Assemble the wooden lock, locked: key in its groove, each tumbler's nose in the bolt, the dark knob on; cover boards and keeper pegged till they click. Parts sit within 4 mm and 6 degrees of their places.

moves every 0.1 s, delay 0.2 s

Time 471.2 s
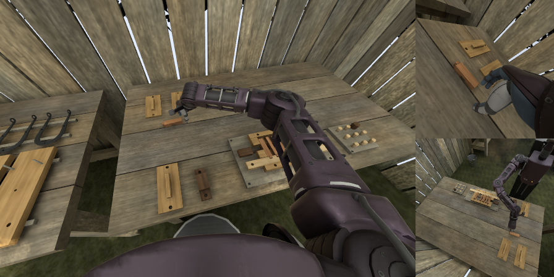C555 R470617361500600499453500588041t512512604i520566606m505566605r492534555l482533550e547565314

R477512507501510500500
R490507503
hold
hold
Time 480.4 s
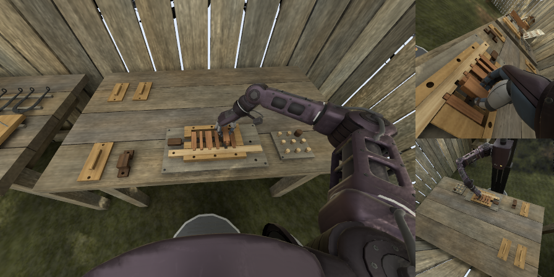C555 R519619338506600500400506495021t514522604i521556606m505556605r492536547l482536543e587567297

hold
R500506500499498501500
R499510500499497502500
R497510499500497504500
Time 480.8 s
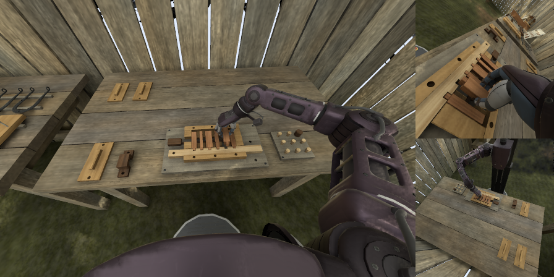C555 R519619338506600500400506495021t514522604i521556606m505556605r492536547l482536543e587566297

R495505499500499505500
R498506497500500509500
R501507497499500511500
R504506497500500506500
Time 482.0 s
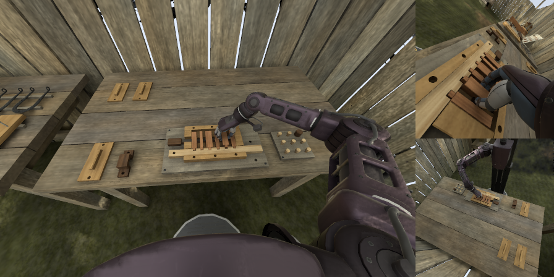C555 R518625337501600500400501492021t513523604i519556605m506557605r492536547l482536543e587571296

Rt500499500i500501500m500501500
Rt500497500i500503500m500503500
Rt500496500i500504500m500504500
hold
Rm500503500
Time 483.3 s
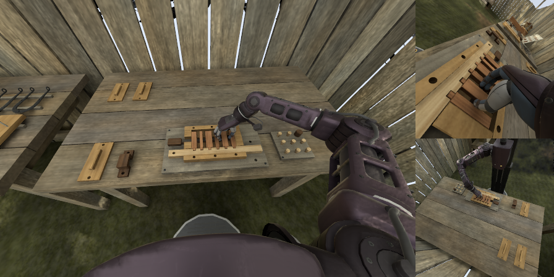C555 R518623337501600500400501492032t514517605i520561606m506563605r492536547l482536543e587570296

R499487499r500498505l500499503
Rr500497504l500499504
Rr500498504l501497504
Rr500500503l501499504
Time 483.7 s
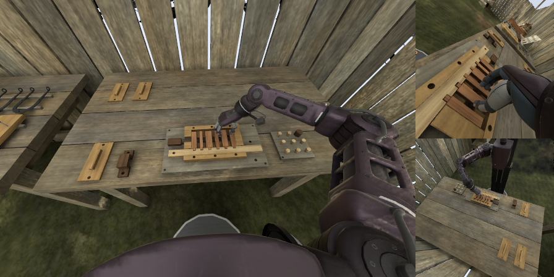C555 R518617337501600499400501492032t513517605i520561606m506562605r492535550l481535544e588568296

hold
R507500500500502500500t500495500i500505500m500505500r500500502l500500502
R521500502500506500500e514495489
R538500503500511500500e523494480
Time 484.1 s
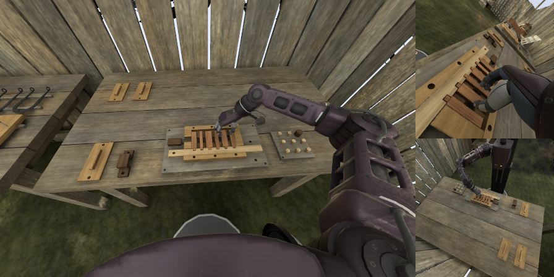C555 R518617337501600499400501492032t513517605i520561606m506561605r492534554l482533549e588568296

R551499504501514500500r500500501l500500501e529493472
R557499504501515500500e528494470
R559500505500516500500e526494469
R558500505500516500500e521495473
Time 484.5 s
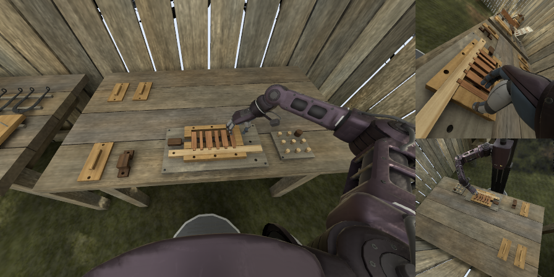C555 R534617339500600500400500507041t513513605i520566606m506566605r492534555l482533550e596566290

R558500506500516499500e518493475
R559500506500516499500
R558500505500516500500
R559500505500516500500
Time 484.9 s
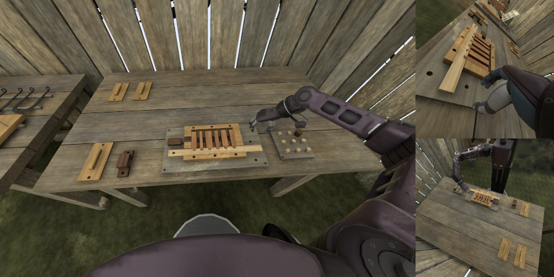C555 R558617341500600499404500529041t513513605i520566606m506566605r492534556l482533550e604563278

R559500505500516500500
R559500506500516499500
R558500505500516499500
R552500505501514499500
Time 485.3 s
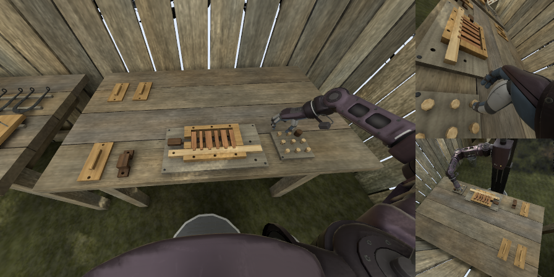C555 R581618343499600499413500549041t513513605i520566606m506566605r492534556l482533550e609562271

R545500504501512500500
R530499503500509500500
R514499501
hold
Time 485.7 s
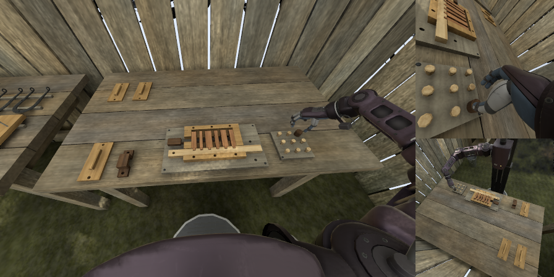C555 R601618345499600500423499564041t513513605i520566606m506566605r492534556l482533550e610562269

hold
hold
hold
hold
R498499500
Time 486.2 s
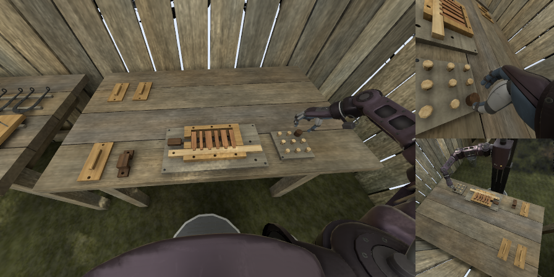C555 R603618346500600499425500566041t513513605i520566606m506566605r492534556l482533550e609562269

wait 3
R501509500501500499500t500504499i500497499m500498499
R502519500t500507499i500496499m500497499r500500498l501500498
R501524500t500503500i500498500m500499500r500500499l501500500
R500521500t500505500i500497500m500498500r500500498l500500498
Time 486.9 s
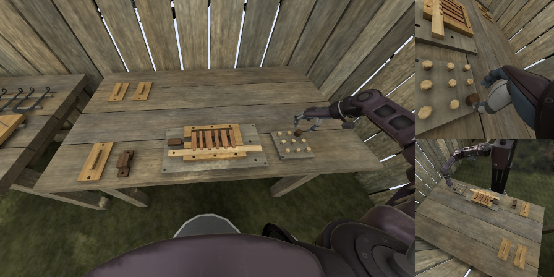C555 R603618346500600500425500566040t513513605i520565606m506566605r492534556l482533550e609562269

R499513500t500498500i500501500m500499500r500500501l500500501
Rm500499500
hold
R499499499t500505500i500494500m500495500
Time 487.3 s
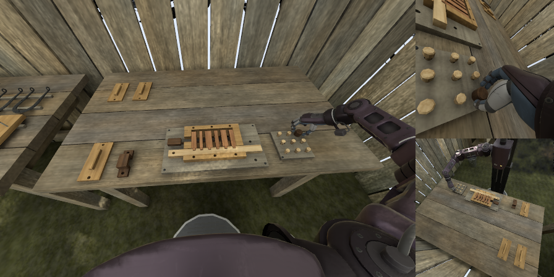C555 R604627346500600500425500566032t513518604i520562605m506564605r492534554l482533549e608566270

Rt500511500i500489500m500489500
Rt500508500i500491500m500491500
Ri500499500m500498500r500500499l500500499
R499498499t500505498r500500497l500500498
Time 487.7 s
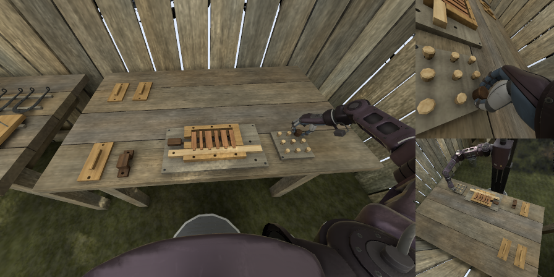C555 R604627346500600500425500566023t513521604i520557605m506557605r492534556l482533550e608566271

R499490499t500508498i499498499m500498499
R497479499i499496499m500496499l501500498e503489496
R489466498500501500500t500505500i499495499r500500498l501500498e506484490
R477461495500502500500r500500498e508483486
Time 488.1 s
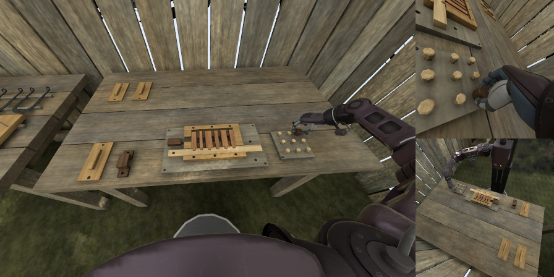C555 R604625346500600500425500566023t513523604i520558605m506558605r492534553l482533548e608565270

R461470492500504500500t501506499r500500498l500500498e509486482
R448483489500505500500i500497499r500501498l500501499
R441495488500505500500
R439498488500505500500
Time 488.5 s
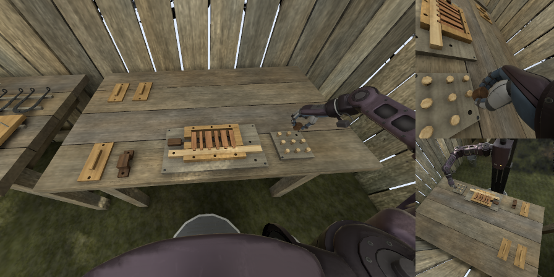C555 R593613344501600500427500568022t513522605i520556605m506557605r492534551l482533546e611559265

R439500488500505501500
R439499488500506501500
R439499488499506501500
R439499488499505501500
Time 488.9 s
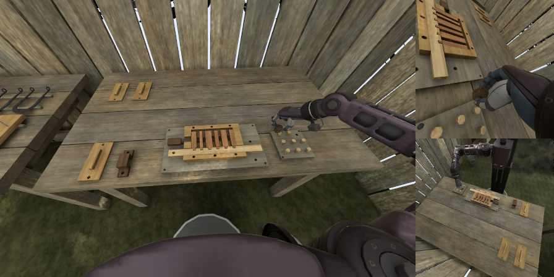C555 R570612339501600501432500573022t513522605i520557605m506557605r492535550l482534546e612558263

R439500488500505501500
R440500488500506500500
R439500488500506500500e482508533
R439500488500506500500
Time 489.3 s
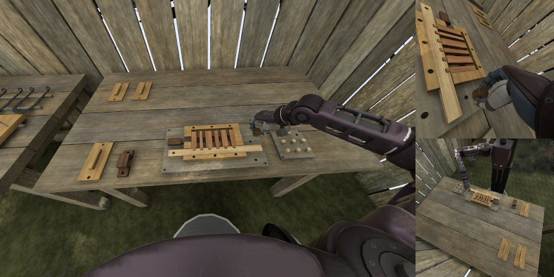C555 R547612335501600500437500578022t513522605i520557605m506557605r492535550l482534546e610560270

R440499488500505501500
R440500488500506501500
R439500488500506501500
R439500488500506500500e453508543
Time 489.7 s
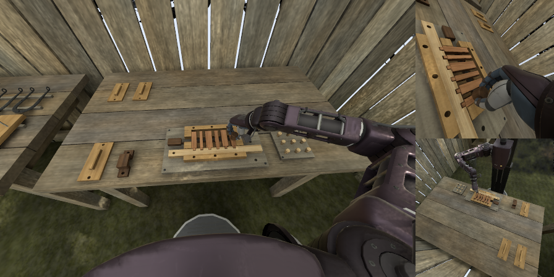C555 R523612330500600500443500582022t513522605i520557605m506557605r492535550l482534546e601564284

R439499487500505500500e447495543
R439499487500505500500e442483542
R440499488500505500500e436477537
R440500488500505500500e432474531
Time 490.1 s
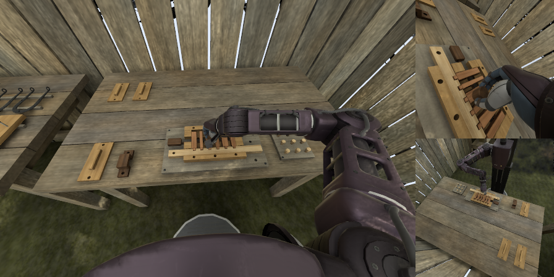C555 R500612326500600500450500586022t513522605i520557605m506557605r492535550l482534546e582568301

R440500488500506500500e428472524
R442502487500506500500e427470517
R453508489500504500500e439475508
R467514492500503500500e454485502
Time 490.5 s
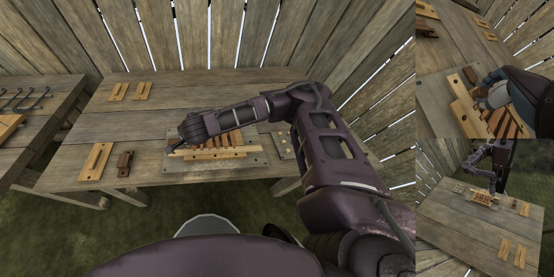C555 R477612321501600500456500590022t513522605i520557605m506557605r492535550l482534546e556558314

R483512496e475493500
hold
R499500499
hold
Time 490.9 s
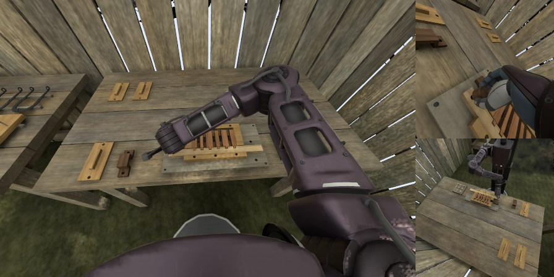C555 R465616319501600500460500592022t513522605i520557605m506557605r492535550l482534546e537551316

hold
hold
R499504499e498500500
R499508499e497500500
R499510499e496498500
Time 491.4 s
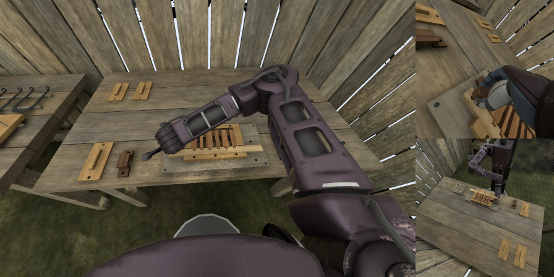C555 R465617319501600500460500592022t513522605i520557605m506557605r492535550l482534546e537551316

R499509499500500501500e497496500
hold
hold
R500500499
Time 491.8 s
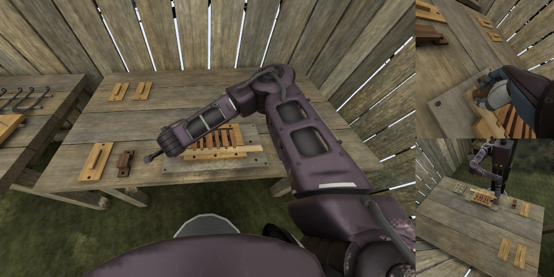C555 R465620319500600500460500592022t513522605i520557605m506557605r492535550l482534546e535550315

hold
hold
hold
Rt500505499i500498500l500500499
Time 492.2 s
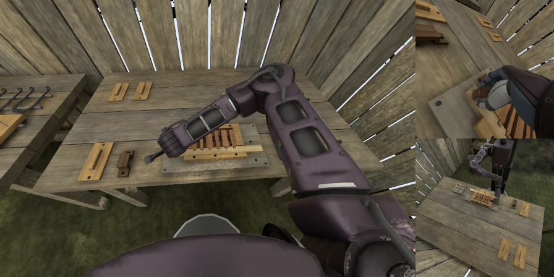C555 R465621319500600500460500592022t513522605i520557605m506557605r492535550l482534546e535550315

Rt500502500i500499500m500499500l500500499
Rt500499500i500501500m500501500l500500501
Rt500497500i500503500m500503500l500500501
Rt500495500i500505500m500505500
Rt500496500
Ri500502500r500500502l500500501
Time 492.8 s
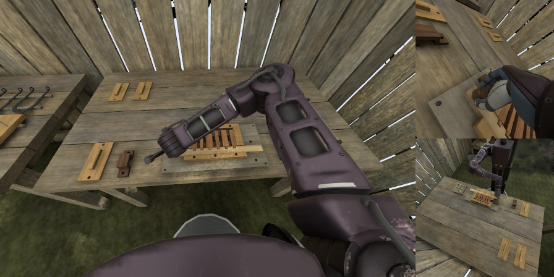C555 R465621319500600500460500592026t513520605i520559605m506559605r492535550l482534546e535550315

Rr500499504l501499502
hold
Rl500499502
R499497499r500500502
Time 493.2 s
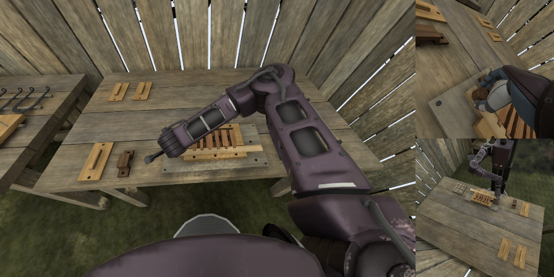C555 R465621319500600500460500592033t513517605i520562605m506562605r492534552l482533547e535550315

R499489500l500500502
R499482500t500506500i500495500m500494500
R500484500
Rt500506500i500495500
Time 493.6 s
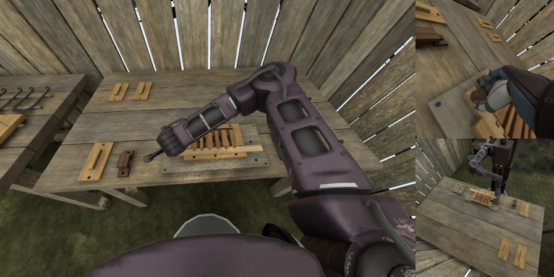C555 R465618319500600500460500592033t513517605i520562605m506562605r492534555l482533549e535549315

R500497500t500505500i500495500m500494500
Rt500505500i500495500m500494500
Rt500505500i500495500m500494500
Rt500505500i499495500m500494500
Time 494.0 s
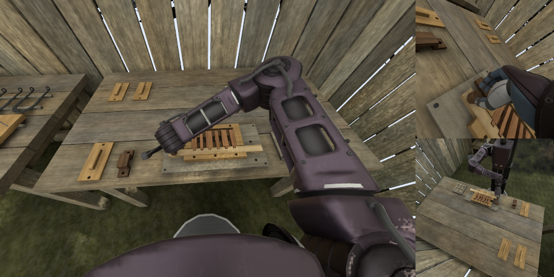C555 R465615319500600500460500592019t513524605i520555605m506555606r492534555l482533550e536546315

Rt500505500i499495500m500494500
R499501499t500505500i500495500m500494500
Rt500506500i500495500m500494500
Rt500506500i500495500
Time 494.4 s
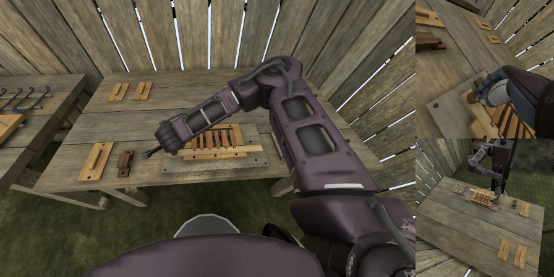C555 R465615319500600500460500592006t513529605i520549605m506547606r492534555l482533550e536546315

Rt500504499m499498499
R500501499t500507498i499496499m499496498
R500505499t501512496i499494498m499494497r500500498l500500498
R499509499t501516494i498492497m499492496
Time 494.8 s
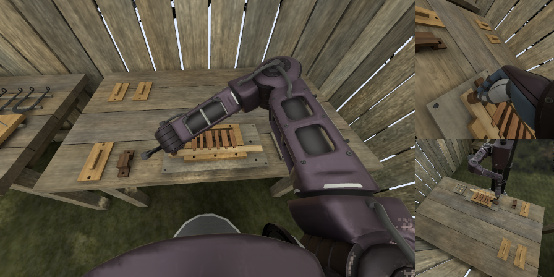C555 R465615319500600500460500592000t513535605i520544606m505543606r492534555l482533550e536547315

R499511499t500506498i499497499m500497499r500500497l501500498
R499511499t500503499i499498499m500498499l501500498
R500513499t501505498i499497499m501497499r500500498
R500517500t501511496i499495498m500495498r500500498l500500498
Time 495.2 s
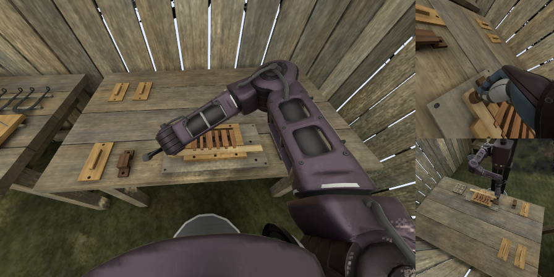C555 R465618319499600500460500591000t513537604i519543605m505541605r492534553l482533548e536549316

Rt502513494i499493497m499493496r500500498l500500498
R500517499r500500498
Rr500500498l500501498
hold
